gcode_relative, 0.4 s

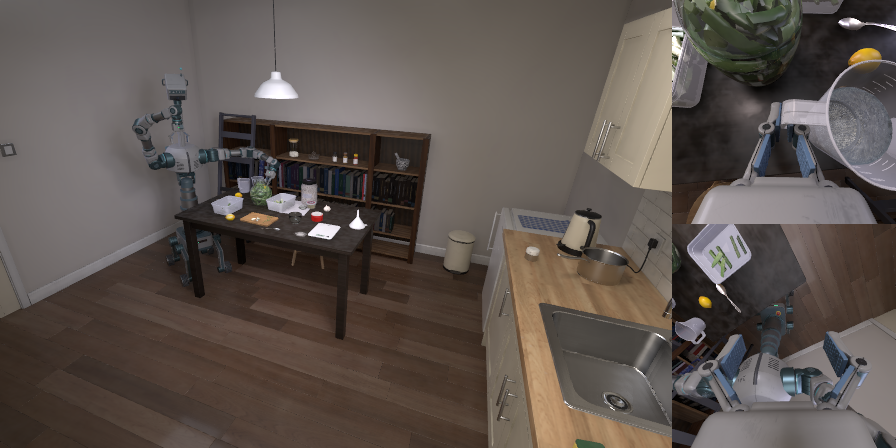R 437 -119 529, 0 0 -100, 0 -100 0, 96. L 442 525 111, 30 -64 -71, -90 -43 1, 6. Base. Camera 3035 -819 1022, -71 58 -40, 63 78 3

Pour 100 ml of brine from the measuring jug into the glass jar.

T1 G91 G1 X-0.4 Y0.7 Z-0.1
T2 G91 G1 X5.2 Y12.7 Z59.5 A-0.1 B-0.1 C5.5 S0.0
